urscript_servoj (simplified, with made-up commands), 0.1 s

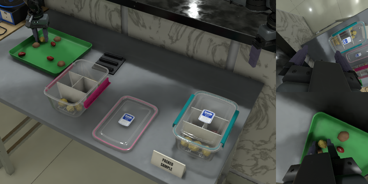R joints -29 11 -120 29 36 -30 -57, -333 -195 822, 0 1 -100, 32 95 1, 35. L joints 10 5 27 90 1 -101 -28, 446 458 1100, 0 0 -100, 0 -100 0, 94. Torso joints 755. Base. Camera 1132 -232 1778, -68 25 -69, 34 94 1
right: servoj([-0.5129, 0.1846, -2.0896, 0.5095, 0.6264, -0.5243, -0.9974])
right: rq_move(160)
left: servoj([0.1733, 0.0929, 0.4651, 1.5632, 0.0227, -1.7596, -0.4957])
left: rq_move(0)
set_torso([0.755])
set_base([0.000, 0.000, 0.0000])

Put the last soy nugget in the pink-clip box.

right: servoj([-0.5086, 0.1881, -2.0845, 0.5239, 0.6214, -0.5359, -1.0048])
right: rq_move(168)
set_base([0.000, 0.000, -0.0003])
